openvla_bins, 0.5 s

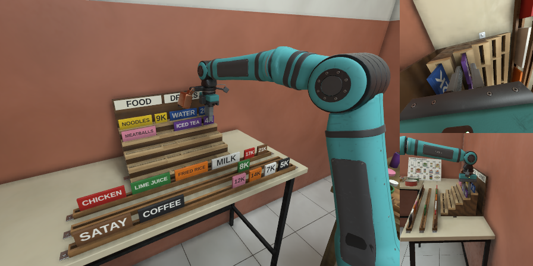R 44 -75 957, 2 92 40, 45 35 -82, 21. Base. Camera 463, -2 -92 -40

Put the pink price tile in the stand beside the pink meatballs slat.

130 88 96 128 128 128 74 128 128 128
